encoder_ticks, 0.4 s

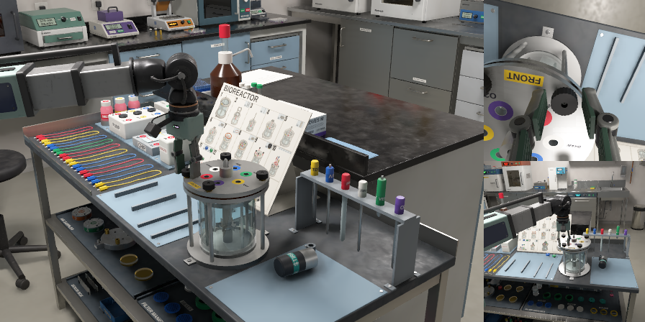R joints 31 95 85 85 0 -95 -45, 588 -326 995, 0 0 -100, -24 97 0, 36. Torso joints 681. Base. Camera -18 -1361 1501, 55 75 -38, 80 -60 -2
2403,3126,85,85,2047,970,1536,36,681,0,0,2048

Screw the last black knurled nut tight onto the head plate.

2403,3126,85,85,2048,970,830,36,681,0,0,2048
